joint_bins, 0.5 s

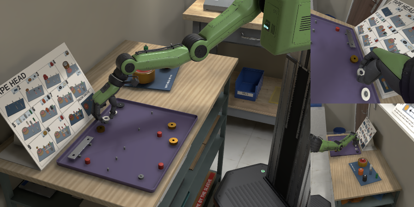R joints 54 -5 39 -57 -5, 745 -84 29, -1 0 -100, 99 15 -1, 23, tips 15 27 124, 24 64 125, 7 66 125, -10 42 57. Torso joints 687. Base. Camera 959 1216 918, -26 -80 -54, -95 31 -2

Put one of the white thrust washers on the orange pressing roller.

103 133 232 50 131 21 128 129 128 128 127 128 128 126 128 128 129 128 128 128 128 128
